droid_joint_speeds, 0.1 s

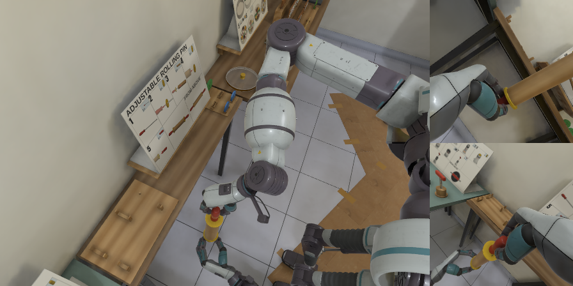R joints 115 18 -106 127 42 -79 100, 527 148 944, 1 3 -100, 95 32 2, 11, tips 21 36 153, 24 81 154, 9 55 79. L joints 8 31 -29 90 39 31 75, 528 159 644, 57 -82 3, -82 -57 2, 18, tips 21 -38 153, 29 -74 155, 6 -78 155. Torso joints 469. Base. Camera 447 449 1804, 19 -52 -83, -91 -42 6

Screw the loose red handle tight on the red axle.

[-0.24, -0.33, 0.21, -0.21, 0.30, -1.07, 1.10, 1.00, 0.000, 0.000, 0.000, 0.000, 0.000, 0.000, 0.000, 0.000, 0.000, 0.00, -0.01, 0.00, 0.00, 0.00, 0.00, -0.01, 0.97, 0.000, 0.000, 0.000, 0.000, 0.000, 0.000, 0.000, 0.000, 0.000, 0.001, 0.000, 0.000, 0.00]
